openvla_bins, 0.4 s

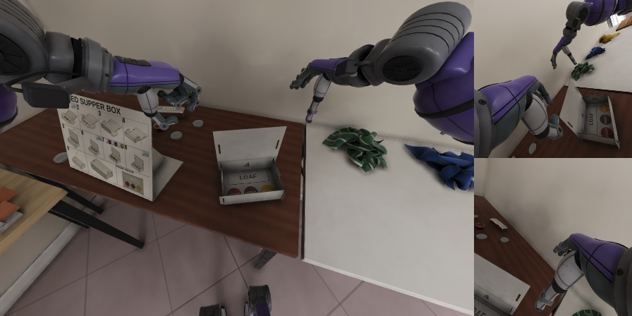R 174 -154 422, -18 44 88, -17 -90 41, 96, tips 15 -12 123, 21 106 124, 4 106 125, -13 107 121. L -110 -86 333, 21 48 85, -74 65 -19, 15, tips 17 -26 106, 17 -68 108, 6 -44 74, -10 -40 66. Base. Head -5 50. Camera 1327, 0 -64 -77

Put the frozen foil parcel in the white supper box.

128 128 128 128 128 128 255 128 128 128 128 128 128 128 128 128 128 128 128 128 128 128 128 128 128 40 128 128 128 128 128 128 128 128 128 128 128 128 154 171 132 128 128
